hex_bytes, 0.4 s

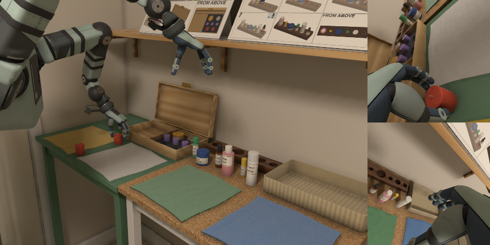R 22 161 948, 0 100 0, 96 0 27, 81, tips 13 -10 103, 18 89 104, 3 90 105, -11 90 102. L -275 510 1348, 1 100 0, -96 1 27, 45, tips 13 -11 105, 20 -69 105, 6 -68 106, -8 -34 55. Base. Camera 1339, 0 32 95, 100 -1 0

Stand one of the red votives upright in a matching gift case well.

8008008008008008000008008008008008008008008008008008008008037FD8278008008009B87FC7B18017FD860803800860800800800800800800800
